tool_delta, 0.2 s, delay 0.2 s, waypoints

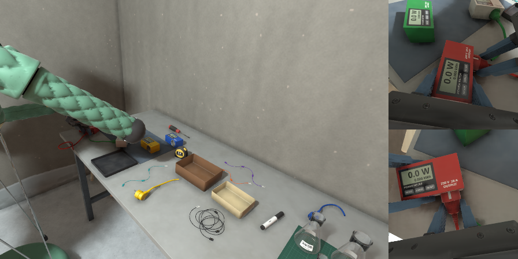R -636 652 1189, 7 92 38, 99 -1 -16, 28. L -671 652 1257, 74 67 -11, -16 1 -99, 60. Base. Camera 674, 3 44 90, 100 -7 0

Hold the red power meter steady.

R502501502500500500472 L501500500500500499490 B500500500
